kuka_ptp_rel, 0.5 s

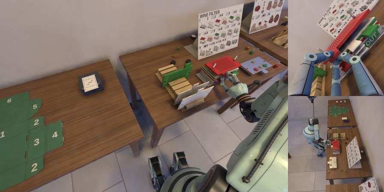R joints 55 45 115 126 88 5, 448 -367 92, 100 0 -2, -2 -20 -98, 2, tips 0 -14 145, 3 6 145, -6 4 146. Torso joints 173. Base. Head -10 56. Camera 49 198 611, 55 -10 -83, -17 -98 0

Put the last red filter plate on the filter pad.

PTP_REL {A1 -0.13, A2 0.72, A3 -0.19, A4 -0.10, A5 -0.83, A6 -0.87}
GRIP(52.2)
